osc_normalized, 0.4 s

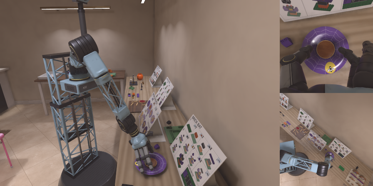R 759 -107 66, 48 18 -86, 35 -94 0, 83, tips 0 -56 176, 30 115 165, 0 50 178, -30 115 165. Base. Camera 1153 -839 792, -50 80 -34, 85 52 -2

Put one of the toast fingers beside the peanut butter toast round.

[-0.002, 0.003, 0.097, 0.003, 0.011, -0.003, -0.07, 0.000, 0.000, 0.000, 0.000, 0.033, -0.028, 0.000, 0.000, 0.000, 0.000, 0.033, -0.028, 0.000, 0.000, 0.000]
